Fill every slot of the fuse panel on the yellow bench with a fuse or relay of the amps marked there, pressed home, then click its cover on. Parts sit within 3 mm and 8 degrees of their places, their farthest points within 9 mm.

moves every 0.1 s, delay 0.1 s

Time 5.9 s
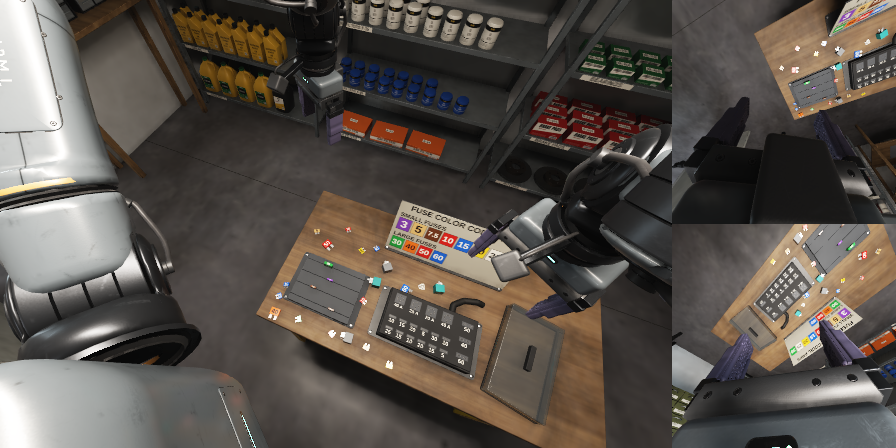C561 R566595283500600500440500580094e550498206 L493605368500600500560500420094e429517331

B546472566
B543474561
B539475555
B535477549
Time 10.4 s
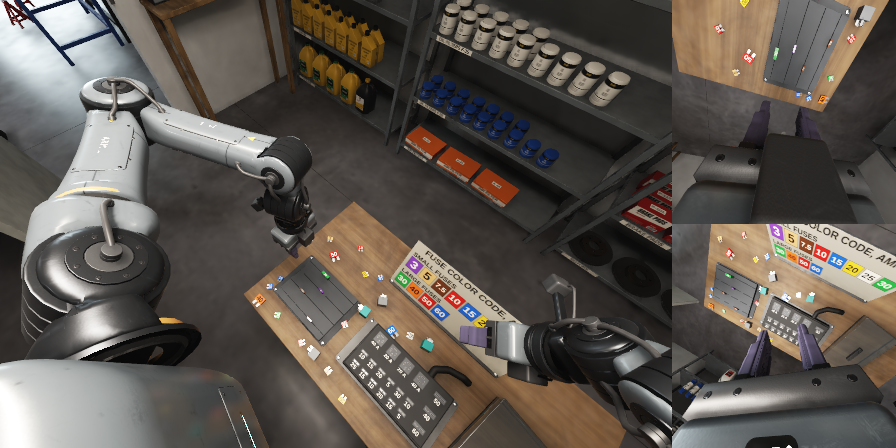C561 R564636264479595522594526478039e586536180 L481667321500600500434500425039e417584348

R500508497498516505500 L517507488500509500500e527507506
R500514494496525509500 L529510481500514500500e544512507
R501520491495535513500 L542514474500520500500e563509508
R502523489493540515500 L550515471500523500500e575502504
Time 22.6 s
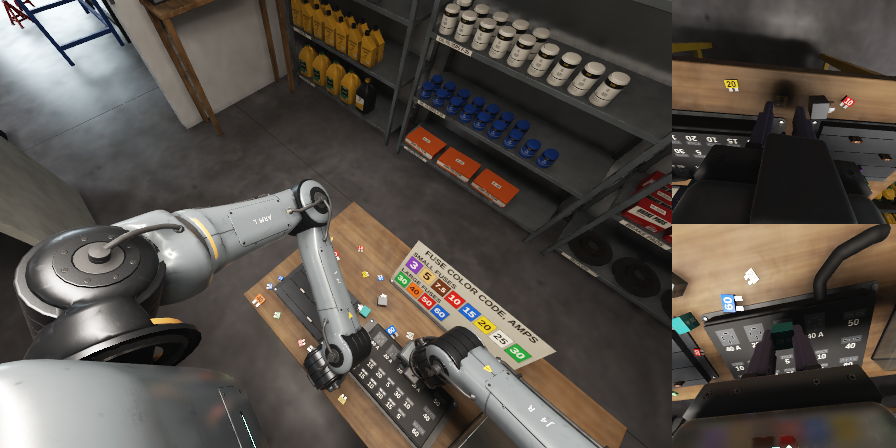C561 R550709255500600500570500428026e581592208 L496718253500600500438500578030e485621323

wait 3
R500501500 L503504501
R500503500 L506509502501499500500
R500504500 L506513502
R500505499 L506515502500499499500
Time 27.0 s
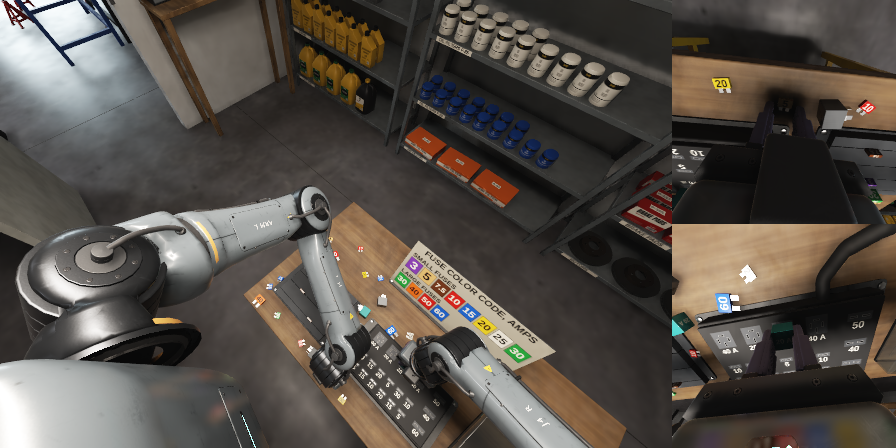C561 R550713255497600498570501429026e581597206 L499727255500600500436500577030e485623321

R499508497
R498508499
R498507500
R498507501
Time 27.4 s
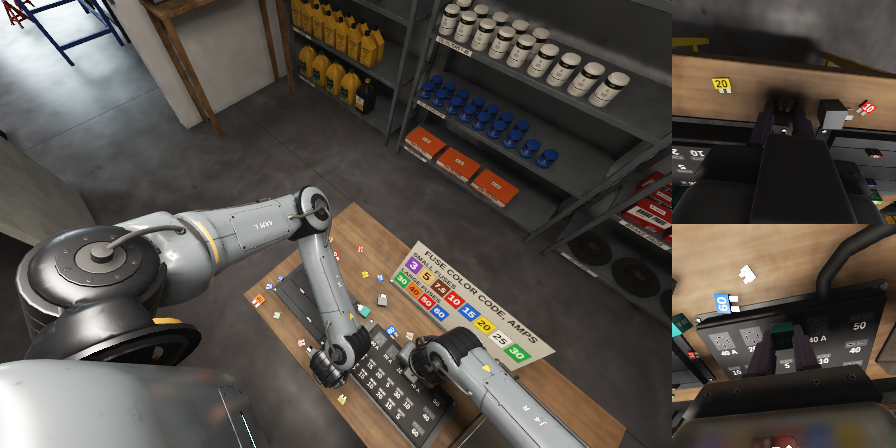C561 R550713255498600498570500428026e580597206 L499727255500600500436500577030e485623321

hold
hold
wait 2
L498500501
hold
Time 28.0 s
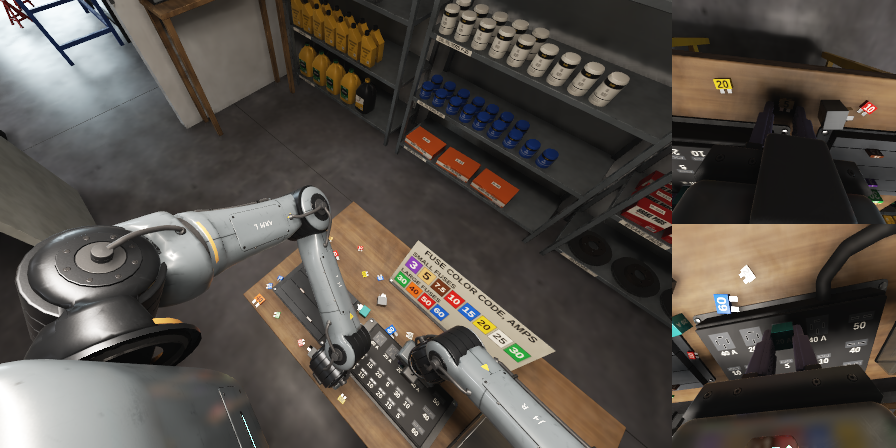C561 R550713255498600498570500428026e580597206 L499727255500600500436500577030e485623321

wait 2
R498509500
R499511499
R499512499
R499511499
R499507499
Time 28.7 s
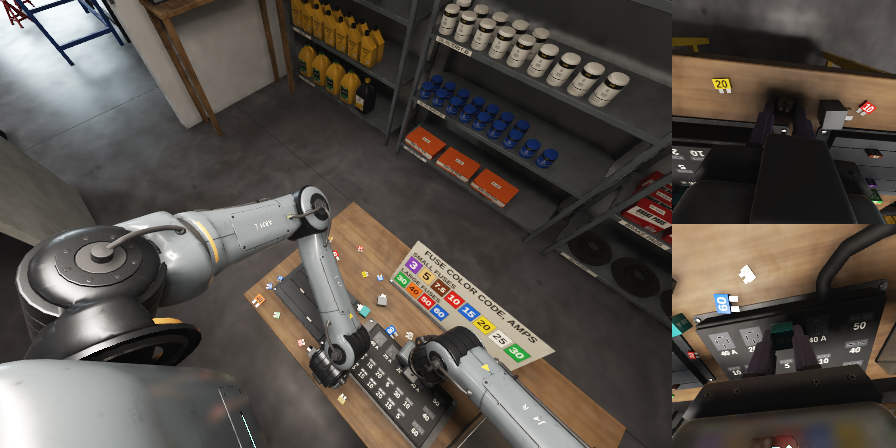C561 R550713255497600498570500429026e580597206 L499727255500600500436500577030e485623321

R499503499 L498500501500500501479
R499502499
L500500500
hold
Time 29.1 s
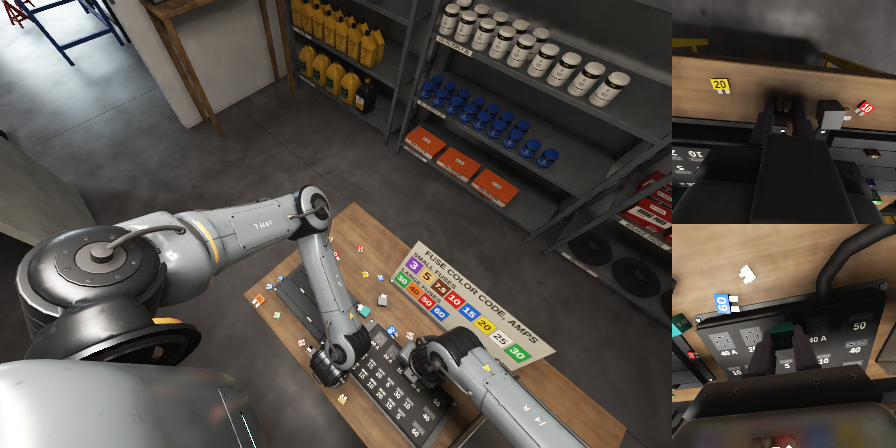C561 R550713255498600498570500428026e581597206 L498727255500600500436500577026e485623321

hold
L499500500
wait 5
L500501499
hold
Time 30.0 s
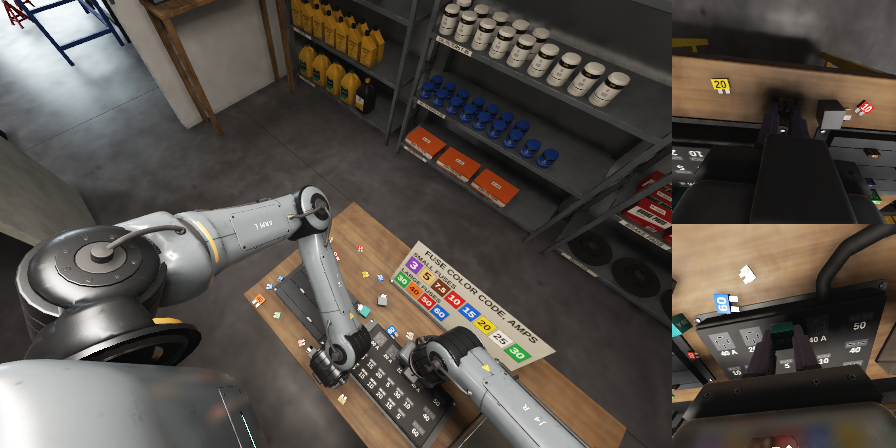C561 R550713255498600498570500428026e580597206 L499727255500600500436499577018e485623321

hold
L500500500
hold
R500500500500500500500
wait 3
R499501500500500500510 L500487500
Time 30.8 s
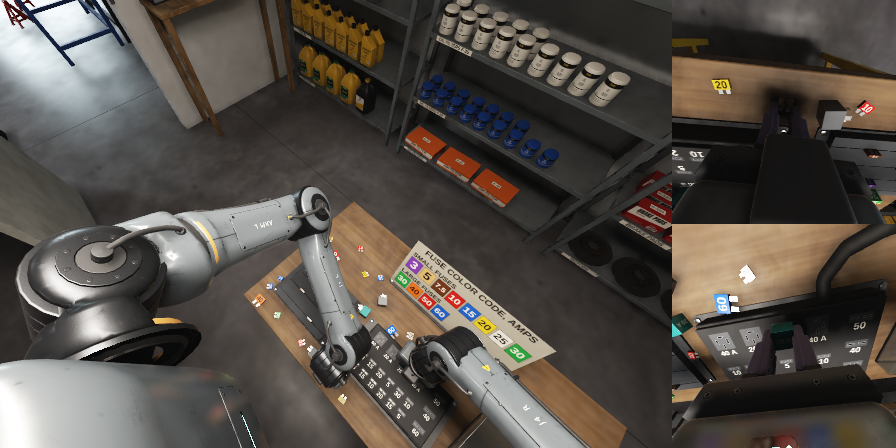C561 R550713255498600498570500428026e581597206 L499727255500600500436499577018e485623321

L501473500499497499500
L503469500493483495500
L506471499487469492500
L513475503483462491500
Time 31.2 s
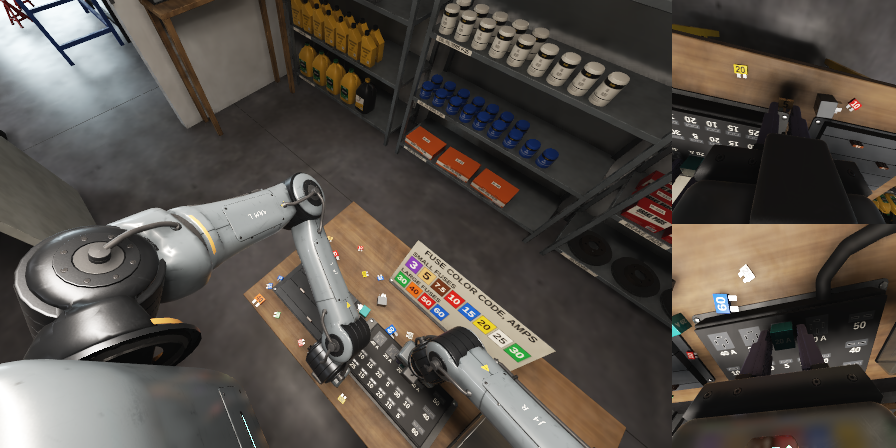C561 R550713255498600498570500428036e580597206 L500714255507599491420511558018e477619330

L521479505480459492500e446487531
L525484508478460495500
R500498500 L528488510476461496500
R500488499 L529490511473462498500
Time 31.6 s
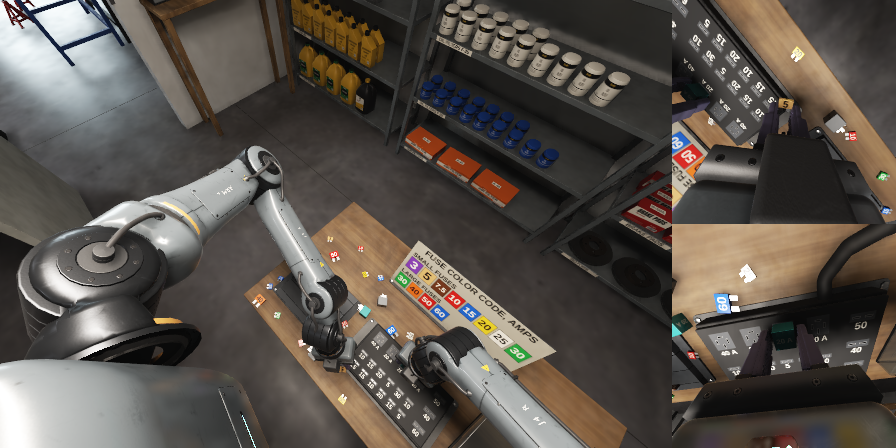C561 R550713255498600498570500428036e581597206 L510707258527592471404527495018e455615340

R498478500501500501500 L528490511472463500500
R494478502506500506500 L527490511472467502500
R489483503511500511500 L523491509473472503500
R485487502514500513500 L518493507479479503500e489499500
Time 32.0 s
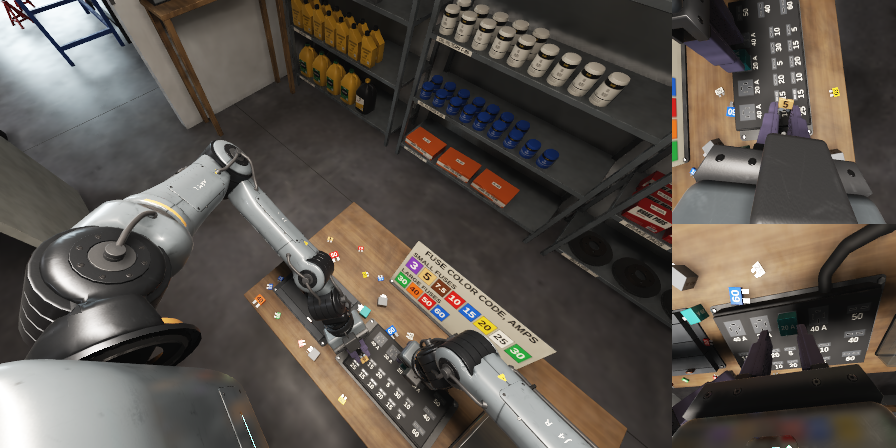C561 R547704256489599507569513429036e586593198 L522702262545576453420510441018e442614342

R482488503515501514479 L512495505486487502500
R482490504515501514500 L506498502493494501500
R481491504515500513500
R481490503515500513500
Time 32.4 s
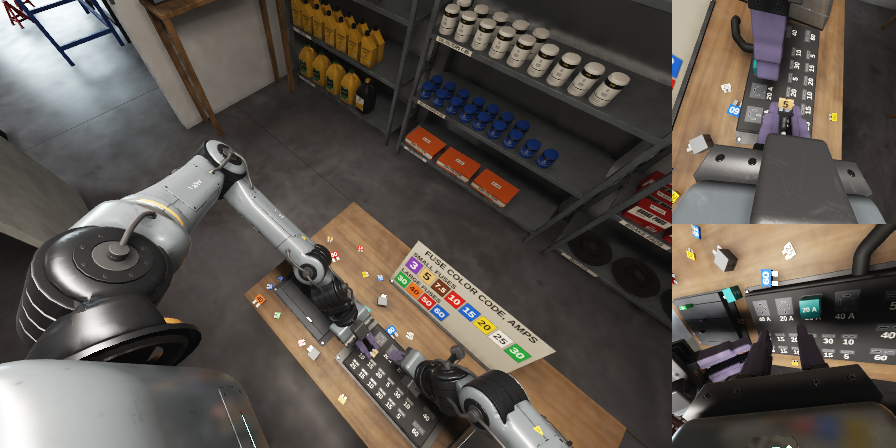C561 R539699257470591529563542435036e590596181 L525701264549571449428500430018e441614342

R482490503514500513500 L499500500500500500500
R483491502513500513500
R484491503513501511500
R488492502510501508500e498508484
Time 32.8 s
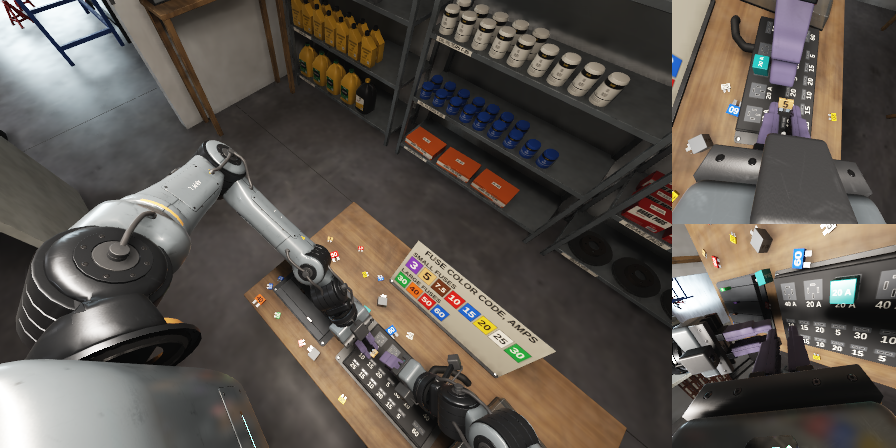C561 R532695259455576546553565445015e590602168 L525701264549571449428500430018e440614342

R493495501506500506500
R497498501503500503500 L501500501
hold
hold
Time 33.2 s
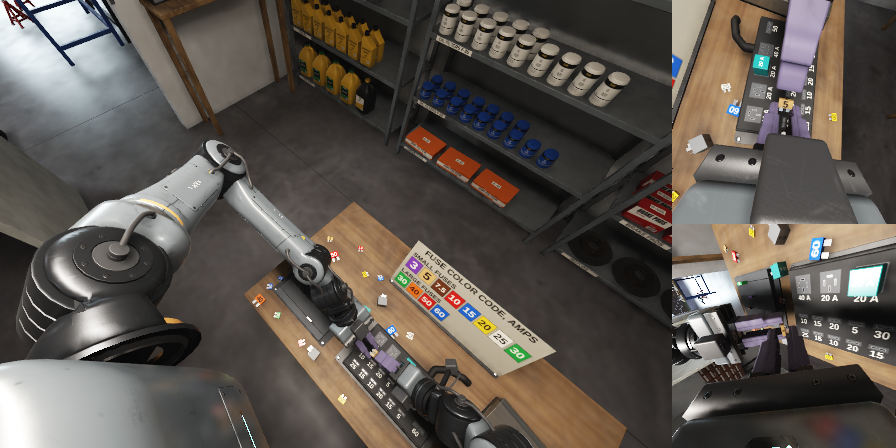C561 R530694259451571551549571449015e590603166 L525701264549571449428500430018e440614342

hold
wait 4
R497503503
R494507505
R493508506
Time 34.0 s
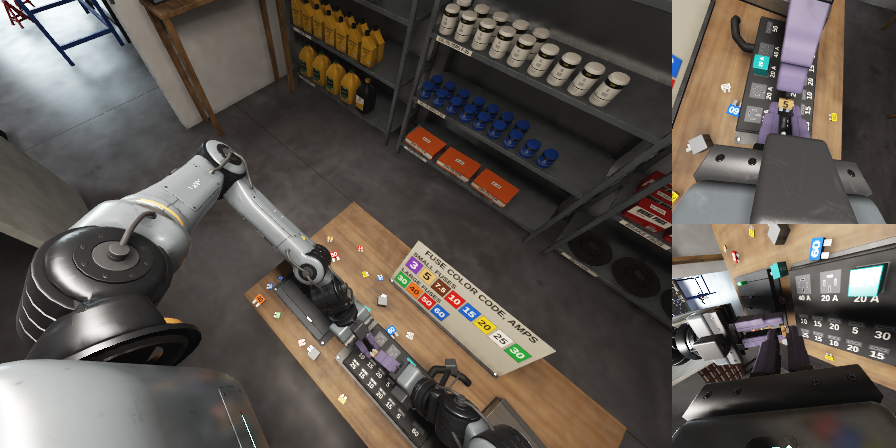C561 R529695260451571551549571449015e589604167 L525701264549571449428500430018e440614342

R494507505
R497505504
R498503502
R499502501
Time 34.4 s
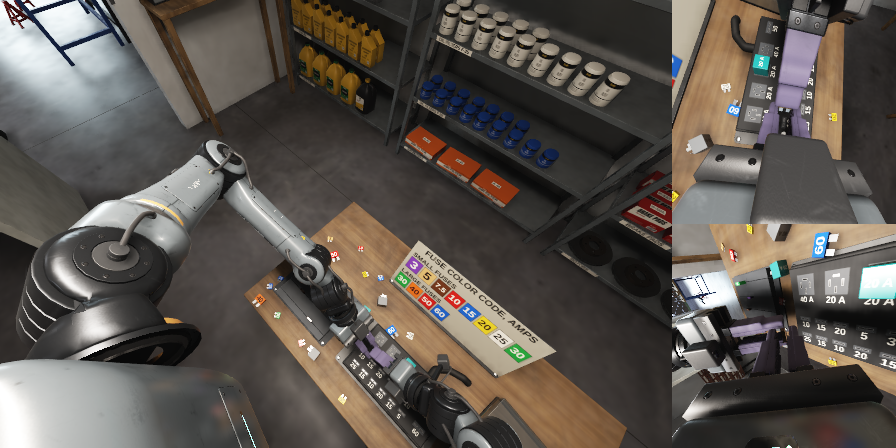C561 R527697262451571551549571449015e588606170 L525701264549571449428500430018e440614342

hold
hold
R500500500500500500484
hold
hold
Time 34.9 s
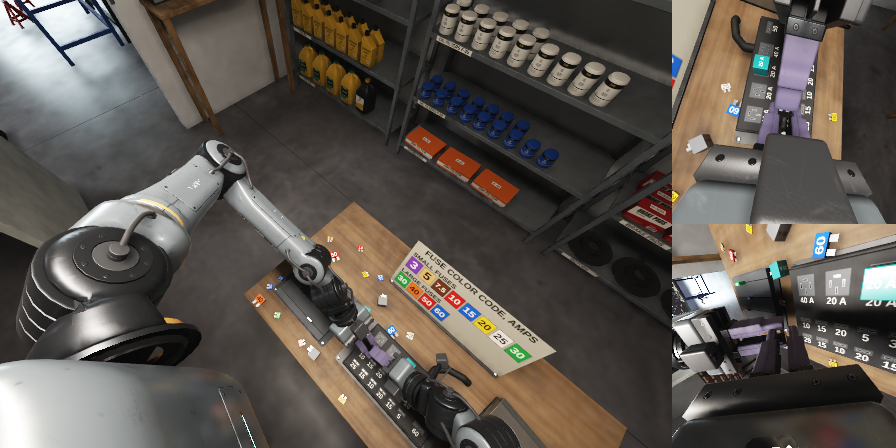C561 R526698262451571551549571449015e588606170 L525701264549571449428500430018e440614342

hold
hold
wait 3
L500500500500500500513
hold
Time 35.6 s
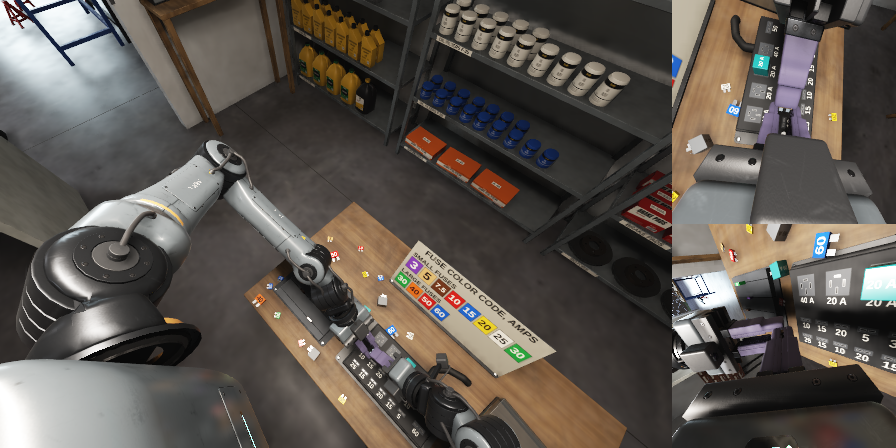C561 R526698262451571551549571449003e588606170 L525701264549571449428500431018e441614342

hold
hold
hold
hold
R503500496498502501500 L496499505
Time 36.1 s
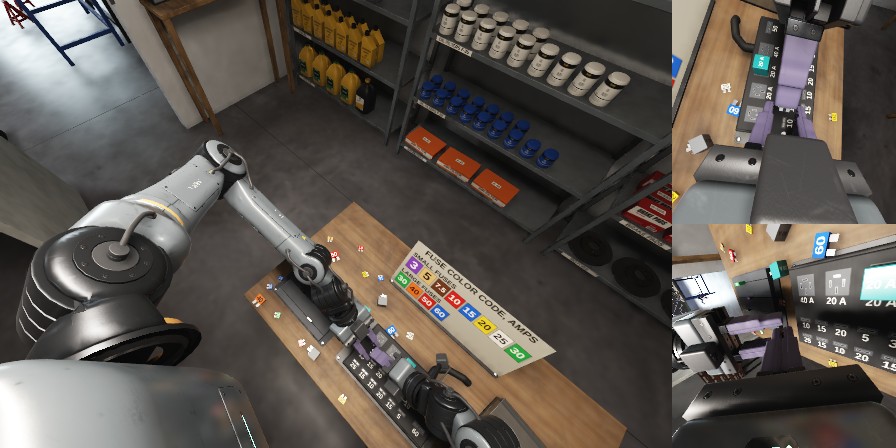C561 R527698262451571551549571449003e588606170 L525701264549571449428500431031e441614342

R510501488494506501500 L488498513501500501500
R514502481486513502500 L486499520504499504500
R514504477476523504500 L491503522509498510500
R514506475471530503500e503492501 L497507522512498514500
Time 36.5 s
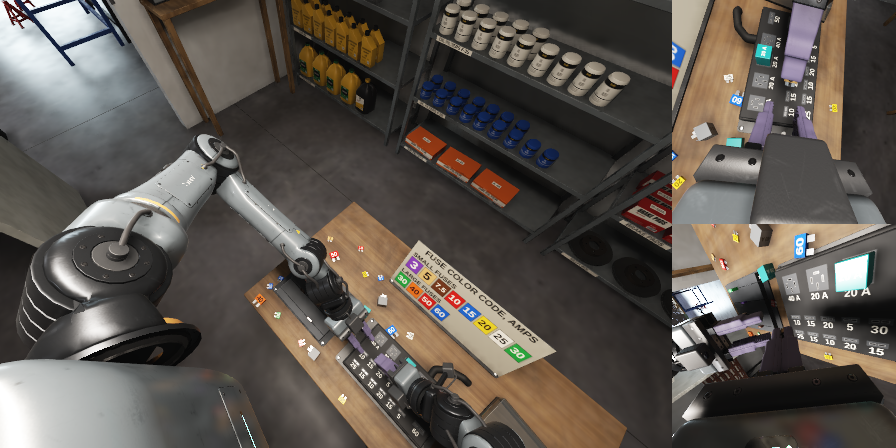C561 R531698256456577546538562432003e589604166 L520701270546575453429499430031e438610344

R514507473471533501500e502494505 L501509522513498515500
R513506472473535499500e501497507 L502510522513498515508
R512506472474537498500e500500510 L503510522514498515500
R513506472476538496500e499501514 L503509522514497515500
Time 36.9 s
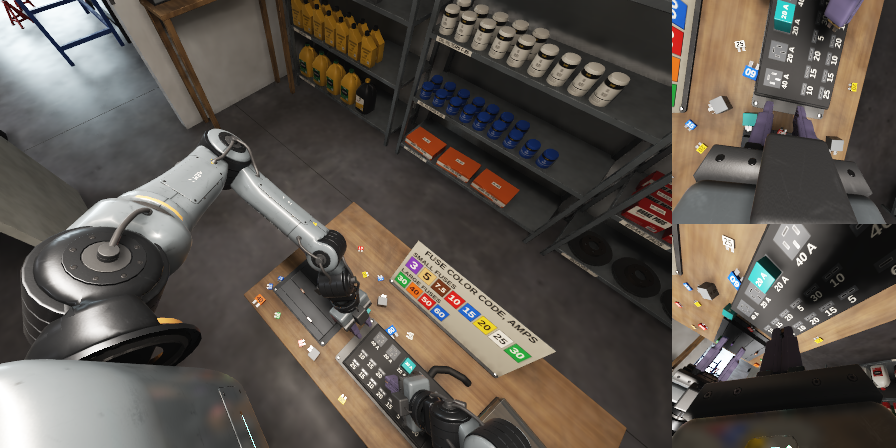C561 R537701243475593527492526404003e590603168 L520705280528591471431498427031e450609344

R513505472478539493500 L503509522514497515500
R512508474481537492500 L503509521514497515500
R510512478485534491500 L502509519514498514500
R508516484489525492500 L501510514511498510500e534501488
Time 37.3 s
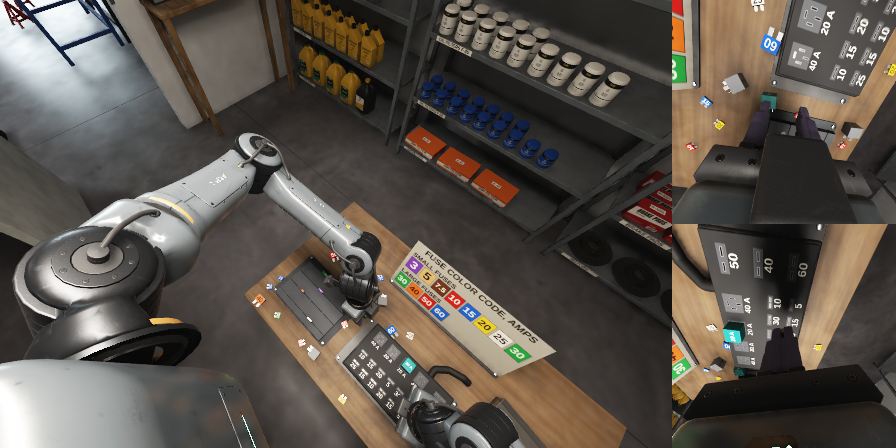C561 R543704232494600507441502419003e588606174 L522709289508599492435499424039e467610340

R503519492495512496500 L501512508506499506500
R500516498 L500510504503500503500
L500505500
hold
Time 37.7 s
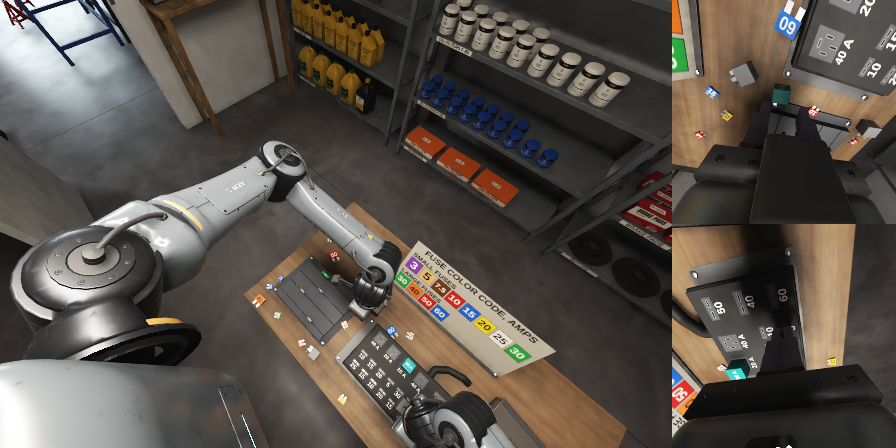C561 R544711228500600500428500431003e586609176 L522713293500600500436500423039e473611337

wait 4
L501500500
hold
hold
hold
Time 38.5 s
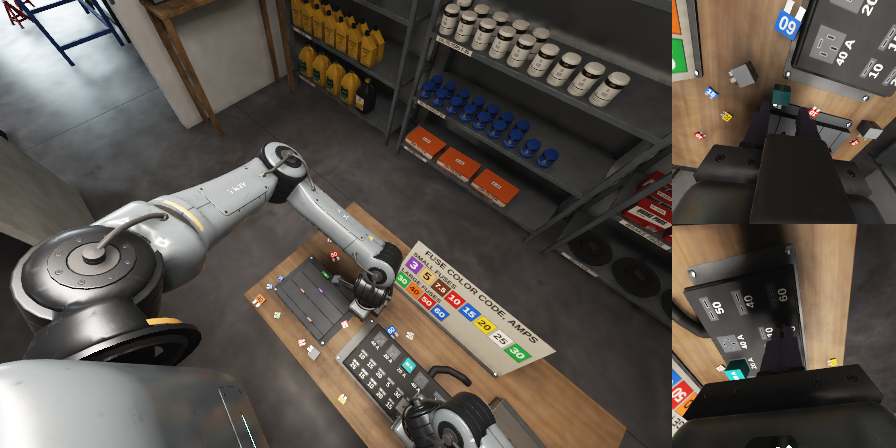C561 R544711229500600500428500430003e586609176 L522713293500600500436500423039e473611337

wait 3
R500502500 L499506503500499500500
R500504500 L498513506500498500500
R499505500 L498519506
R500506500 L499522503
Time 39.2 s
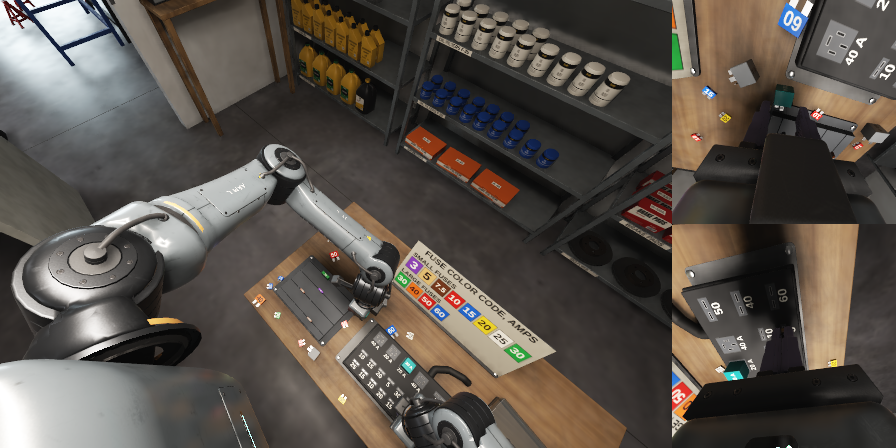C561 R544712229500600500428500430003e586610176 L522718295500600500437500422039e472613337

R501507499 L499518501
R502509498 L500512500
R502511497 L500508501
R502513497 L500506500
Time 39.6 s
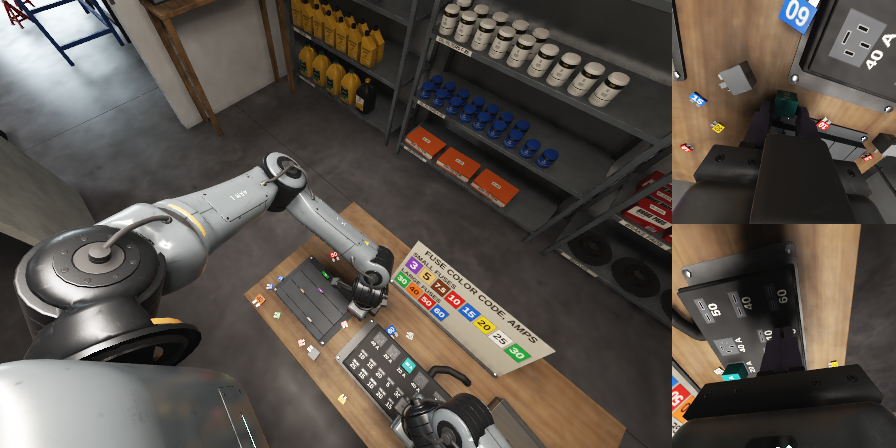C561 R544714229499600501428500430003e585611176 L522724295500600500437500422039e472616335

R502512498
R501510498e499501505
R500510499e498502506
R499510501e496506504
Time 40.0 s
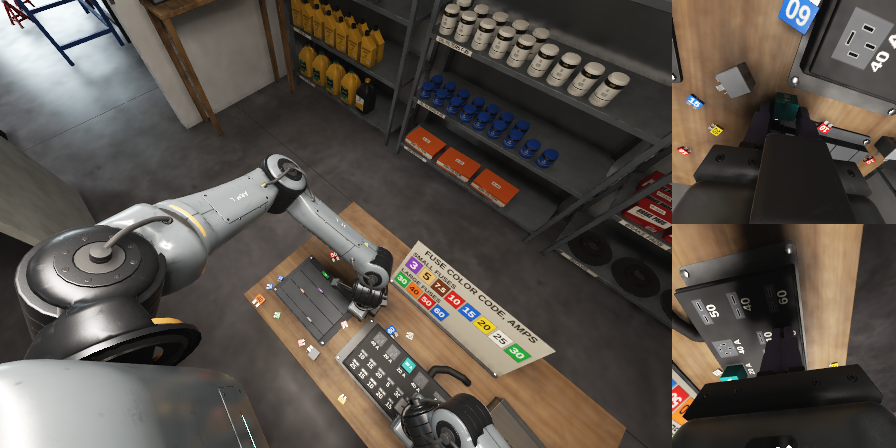C561 R544714229500600500428500430003e585610177 L522725295500600500437500422039e472616334

R498511501
R498510502
R499506501 L498500501
R499502501 L498500501500500500478
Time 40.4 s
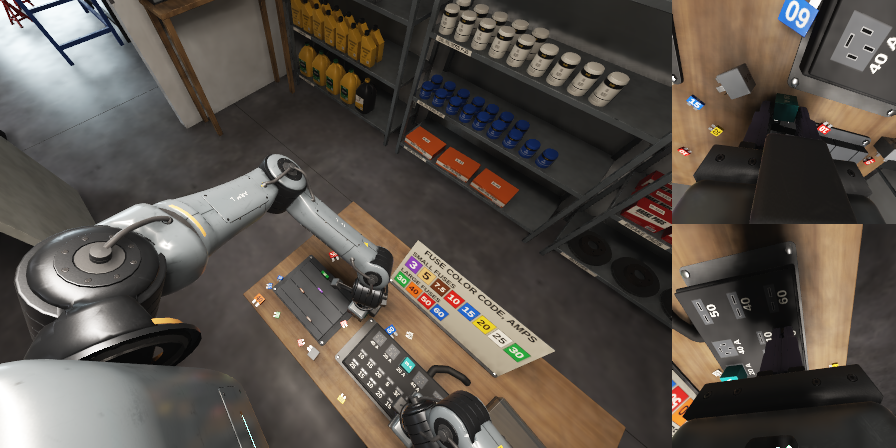C561 R544714229500600500428500430003e585611178 L522725295500600500437500422039e472616335

R500501501
hold
hold
hold
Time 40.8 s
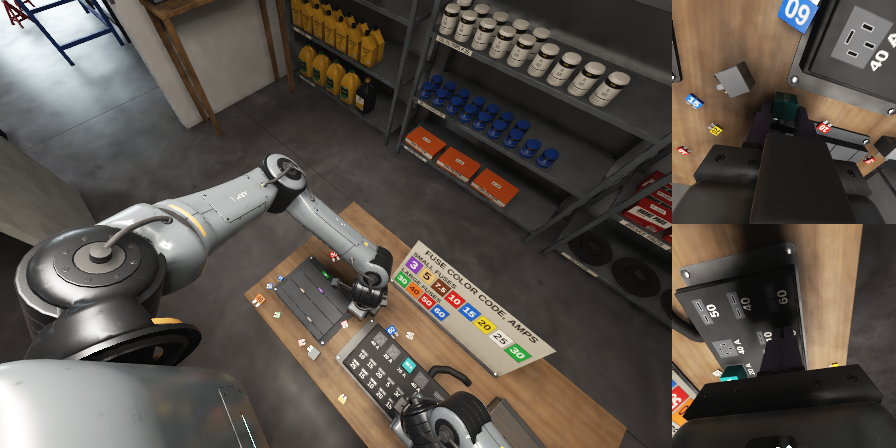C561 R544714229500600500428500430003e585611177 L522725295500600500437500422027e472616335

hold
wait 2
R500501501500500500510 L500487500
L500474499499500499500
L502473497494501495500
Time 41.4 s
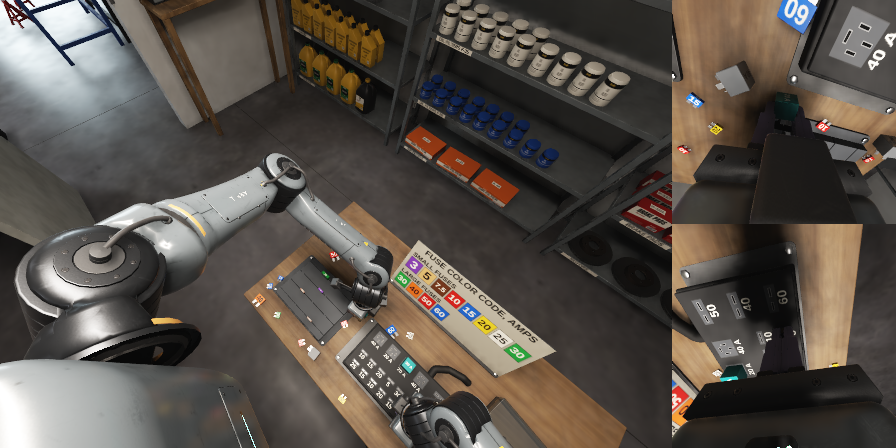C561 R544714229500600500428500430003e585611177 L522721294501600500437501422027e471614337

L504479491489502490500
L506483488487503487500
L506486485486503486500e468492512
L507487484486503485500
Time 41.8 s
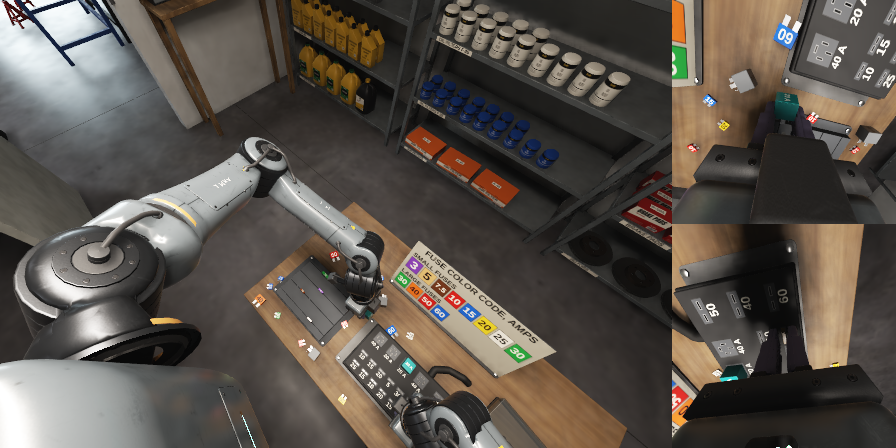C561 R544715229500600500428500430013e585611177 L524712290516597484435498424027e458610343

R500498500 L508487484486503485500
R500487501500501501500 L508488483486503485500
R499477504501504502500 L507488482487503485500
R496476515505517507500 L506488484488502485500
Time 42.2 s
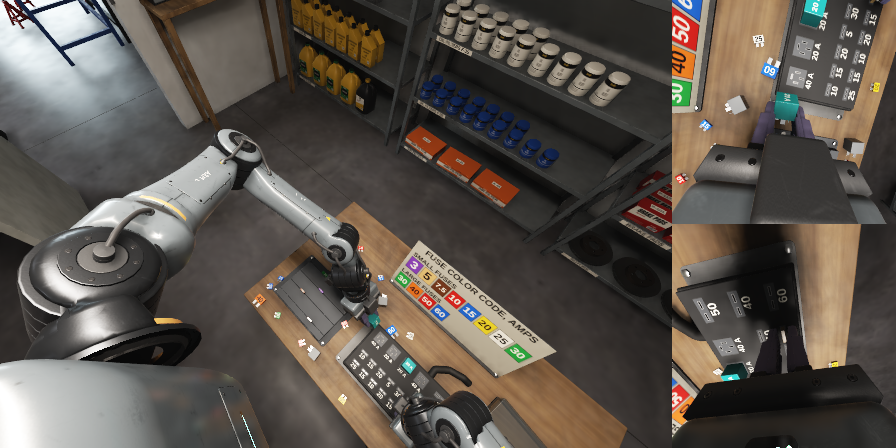C561 R544710229499600500427500431013e586608177 L527706283535586463431498428027e446609344

R493479527509531513500e503498479 L506489486488502486500
R492484534510537517500e500503479 L505492490491501490500
R492488538508538519525 L503494493495501493500
R491490538506538521500
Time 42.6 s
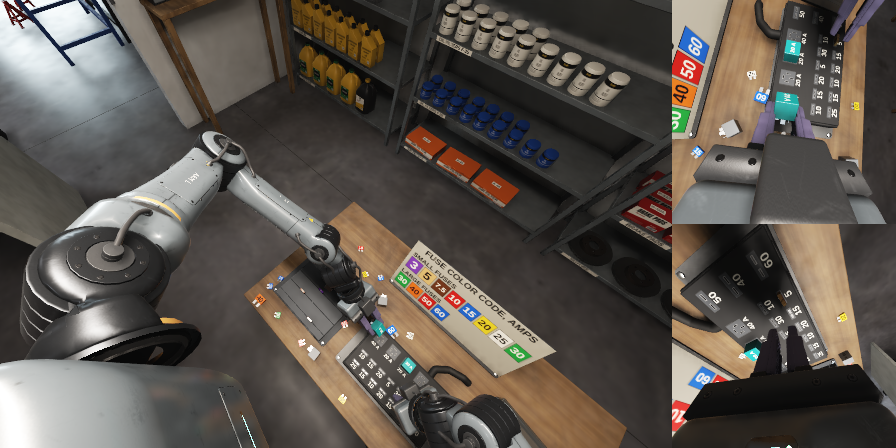C561 R541702242483597517405488470013e587610168 L529702278548572451429500430027e440611344

R491489538505537523500 L500499500499500499500
R492488538503535525500
R492488538501533527500
R492489536499530527500e490515500
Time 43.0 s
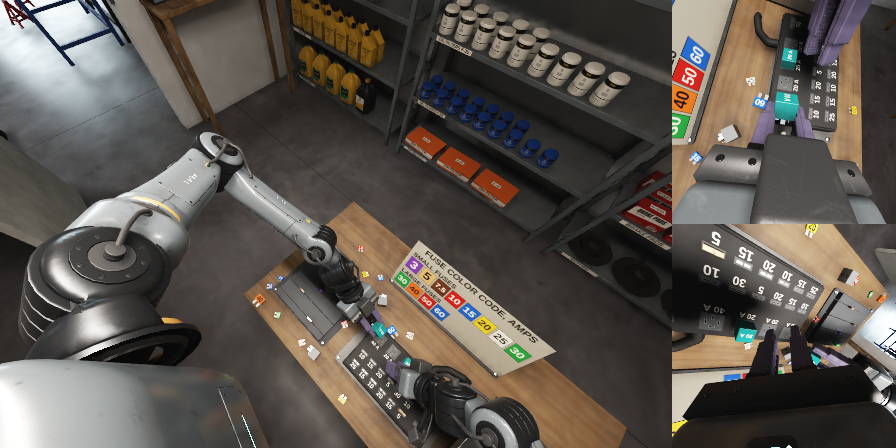C561 R537697259464586536414454522035e582617165 L530701277550570449428500430027e440610344

R493490531498526525500e491514502
R496492524498519520500e492512501
R497495515499512514500e494509501
R498497507500506507500
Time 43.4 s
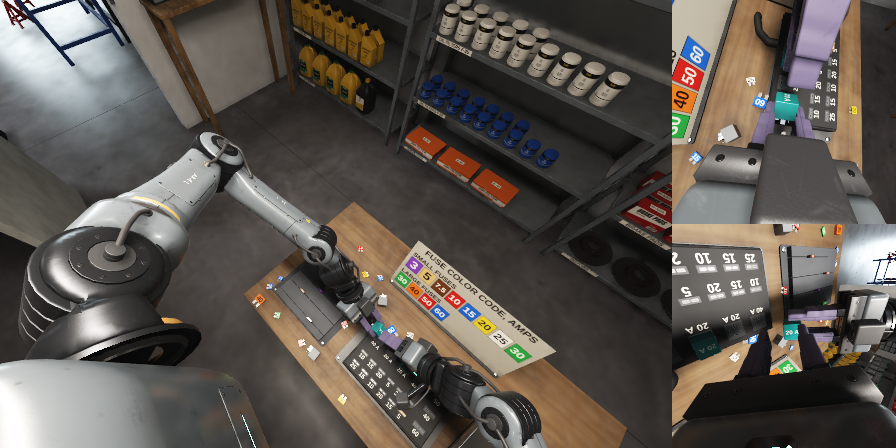C561 R535693271451572549447431549038e579622166 L529701277550571449428500430027e440610344

R499499502500502502500
hold
hold
hold
hold
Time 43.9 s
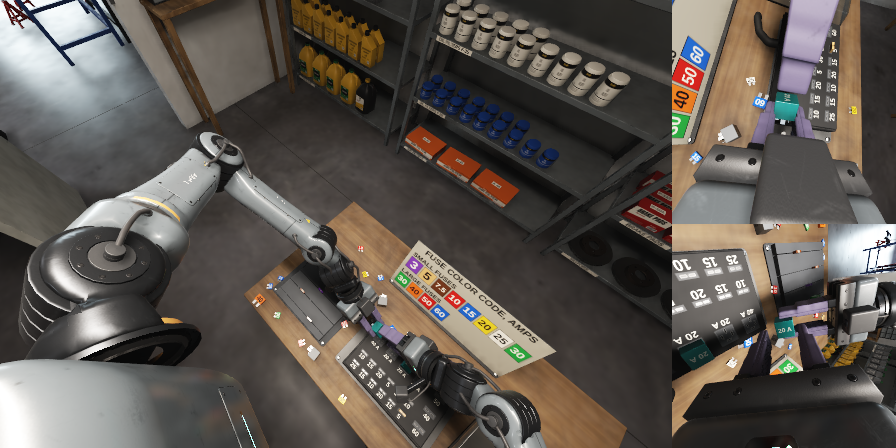C561 R534692272450571551451429551038e579623166 L529701277550571449428500430027e440610344

hold
R497504504
R494508507
R492510508
R493509506
